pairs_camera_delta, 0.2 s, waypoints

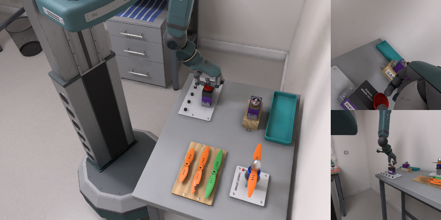R 157 -83 1079, 6 66 75, 96 16 -22, 10, tips 17 28 107, 18 62 108, 6 43 74. Base. Camera 844, -6 -66 -75

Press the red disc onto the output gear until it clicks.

position x=+0 y=+0 z=+0 rotation rx=-0.2 ry=+0.1 rz=+0.2 grip=-8 thumb thumb_x=+0 thumb_y=+6 thumb_z=+0 index index_x=+0 index_y=-4 index_z=+0 middle middle_x=+0 middle_y=+0 middle_z=+0 | base forward=+0 left=+0 turn_left=+0.0
